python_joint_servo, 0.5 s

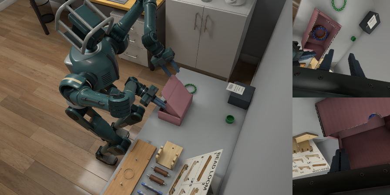R joints 111 15 -119 131 -144 102 134, 457 -77 113, 92 -15 -37, 19 98 7, 2. L joints 143 24 -115 112 -82 63 8, 465 46 250, 61 -9 -79, 78 27 57, 40. Torso joints 266. Base. Camera 692 -789 1127, -27 57 -78, 93 35 -6
right.servo_j([1.943, 0.269, -2.079, 2.290, -2.519, 1.781, 2.345])
right.gripper.move(0.002)
left.servo_j([2.500, 0.420, -2.000, 1.948, -1.429, 1.107, 0.142])
left.gripper.move(0.040)
torso.move(0.266)
base.move(0.000, 0.000, 0.000)

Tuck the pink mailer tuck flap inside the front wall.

right.servo_j([1.944, 0.276, -2.075, 2.290, -2.512, 1.771, 2.341])
right.gripper.move(0.000)
left.servo_j([2.429, 0.374, -2.013, 1.909, -1.445, 1.084, -0.221])
torso.move(0.264)
